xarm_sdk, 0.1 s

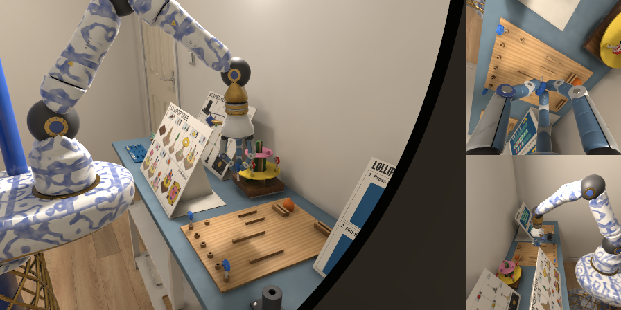R 487 -146 990, 4 0 -100, 100 -3 4, 10, tips 0 -15 147, 10 7 146, -10 7 146. Base. Camera 90 -862 1345, 44 82 -37, 88 -47 0
arm.set_servo_cartesian([486.9, -145.5, 990.5, 177.7, 0.0, 88.3])
arm.set_gripper_position(61)
arm.move_thumb(0.0, -14.9, 146.9)
arm.move_index(10.1, 6.9, 146.5)
arm.move_middle(-10.3, 6.8, 145.8)
base.move(0.0, 0.0, 0.0)

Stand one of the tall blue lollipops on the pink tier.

arm.set_servo_cartesian([542.1, -110.5, 1008.2, 178.2, 0.0, 87.3])
arm.set_gripper_position(0)
arm.move_thumb(0.0, -9.9, 144.8)
arm.move_index(7.3, 2.9, 144.5)
arm.move_middle(-8.7, 3.9, 145.0)
base.move(0.1, 0.2, 0.0)
